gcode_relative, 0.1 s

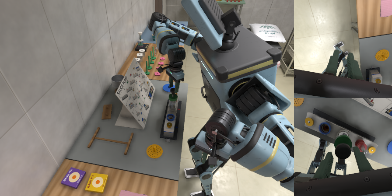R 271 -95 248, 1 1 -100, 32 -95 -1, 48. L 254 403 276, 0 0 -100, 75 -66 0, 20. Base. Camera 503 768 916, -7 -76 -64, -99 11 -3

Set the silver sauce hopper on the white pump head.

T1 G91 G1 X11.4 Y-11.6 Z13.5 A0.1 B-0.1 C0.4 S87.9
